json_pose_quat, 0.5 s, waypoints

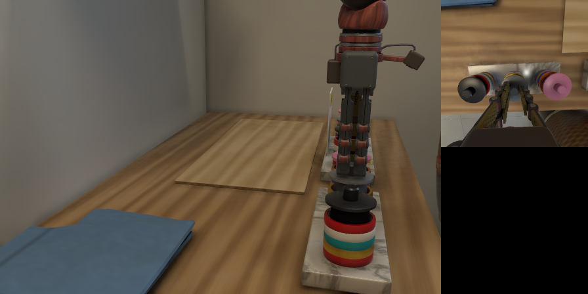R 423 285 143, 0 0 -100, -10 -100 0, 24. Base. Camera 505 1030 372, 17 -95 -27, -98 -18 -1
{"arm": {"position": [0.423, 0.285, 0.143], "rotation": [0.002, -0.999, 0.048, -0.001], "gripper": 0.024}, "base": [0.000, 0.000, 0.000]}

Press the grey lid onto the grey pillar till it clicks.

{"arm": {"position": [0.423, 0.285, 0.142], "rotation": [0.000, -0.999, 0.044, 0.001], "gripper": 0.070}}
